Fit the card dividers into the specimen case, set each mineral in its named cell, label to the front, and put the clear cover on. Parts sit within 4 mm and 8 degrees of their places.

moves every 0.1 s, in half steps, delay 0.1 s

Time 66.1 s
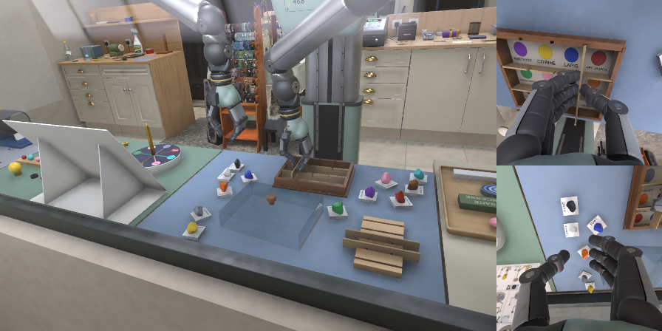C527 R477587479500600499591500459030t500476645i523523647m500523647r477523647e423479514 L528615470512599494409514539000t500509644i523494646m500493646r477493646e560500432

L500500502
L500500502500496500500
hold
L500500502
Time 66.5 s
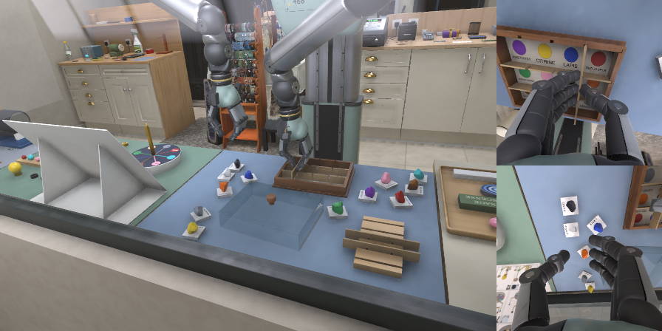C527 R477587479500600499591500459030t500476645i523523647m500523647r477523647e423479514 L527615470512599494408513536000t500509644i523494646m500493646r477493647e560501432

L502502502498502500500
L504502501500504500500
hold
hold
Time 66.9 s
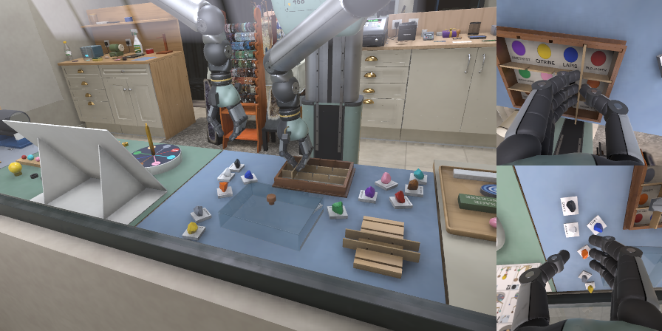C527 R477587479500600499591500459030t500476645i523523647m500523647r477523647e423479514 L527615471512599494409514538000t500509644i523494646m500493646r477493647e559501432

hold
L502504500
L502508500498500502500
L504514499
